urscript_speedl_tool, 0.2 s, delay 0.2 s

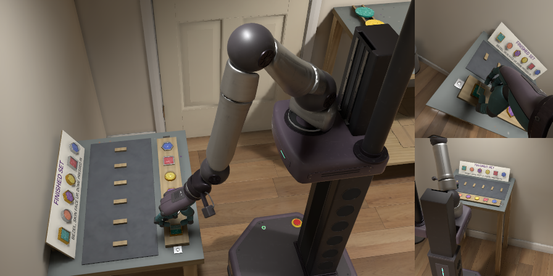R -100 1041 707, 0 100 0, -99 -1 -11, 16, tips 17 26 106, 18 68 108, 7 45 64, -10 41 58, -21 41 52. Base. Camera 1917, -1 70 71, 100 1 0

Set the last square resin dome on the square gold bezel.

speedl(in_tool([0.000, 0.000, 0.015, 0.00, 0.00, 0.00]), a=5)
rq_move(253)
set_thumb([0.000, 0.000, 0.000])
set_index([0.000, 0.000, 0.000])
set_middle([0.000, 0.000, 0.000])
set_ring([0.000, 0.000, 0.000])
set_little([0.000, 0.000, 0.000])
set_base([0.000, 0.000, 0.00])
